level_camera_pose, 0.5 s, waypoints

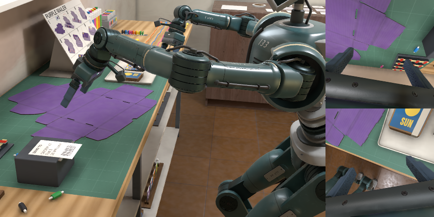R 23 523 1645, -32 89 -32, -38 19 91, 110. L -246 477 1148, -50 86 14, -29 -2 -96, 110. Base. Camera 615, 1 41 91, 100 -3 0
R506631661468589468462519591110 L438619537450586514471498404110 B500500500

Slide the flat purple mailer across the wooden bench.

R482625632460591499514507599110
